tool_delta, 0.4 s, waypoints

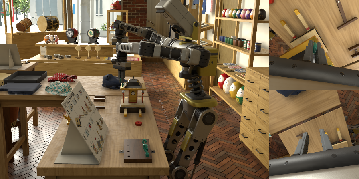R -94 313 2275, 4 97 26, 99 0 -14, 30. L -74 433 1932, 0 100 -1, -72 0 69, 8. Base. Camera 640, 0 24 97, 100 -2 0

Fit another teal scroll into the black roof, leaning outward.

R500500500500499499500 L500500508500499499492 B500500500
